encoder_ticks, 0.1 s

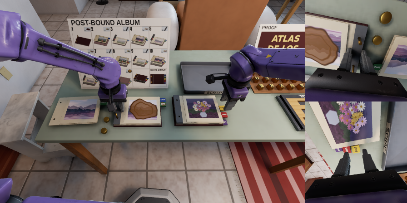R joints 140 37 29 106 98 75 -75, 498 -268 59, 1 -11 -99, 100 8 0, 35. L joints 146 11 18 112 -18 -47 50, 462 174 30, 0 0 -100, -7 100 0, 26. Torso joints 657. Base. Head 4 53. Camera 124 5 545, 60 4 -80, 7 -100 0
3636,2467,2374,3250,3161,2900,1199,35,3708,2173,2258,3327,1845,1509,2616,26,657,0,0,2048,2094,2654

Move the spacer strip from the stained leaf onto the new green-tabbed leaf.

3636,2467,2374,3250,3161,2900,1199,35,3714,2175,2259,3328,1849,1502,2617,23,657,0,0,2048,2095,2654
